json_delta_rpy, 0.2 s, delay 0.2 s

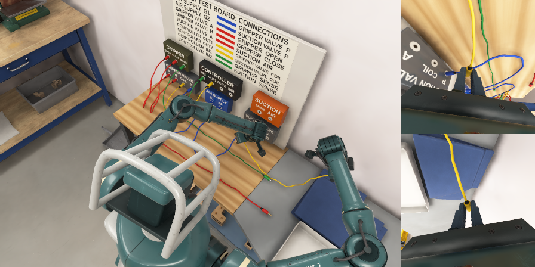R 582 -309 236, 30 -41 -86, 90 42 11, 12. L 579 100 103, 27 42 -86, -84 55 0, 13. Base. Camera -76 -231 1105, 44 39 -81, 65 -76 -1

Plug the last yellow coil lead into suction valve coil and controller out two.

{"right": {"position": {"x": 2.5, "y": 48.7, "z": -10.0}, "rotation": {"roll": 1.9, "pitch": -2.2, "yaw": 7.4}, "grip": 0.00}, "left": {"position": {"x": 3.2, "y": 23.7, "z": 26.0}, "rotation": {"roll": 0.0, "pitch": 0.5, "yaw": -7.3}, "grip": 0.00}}
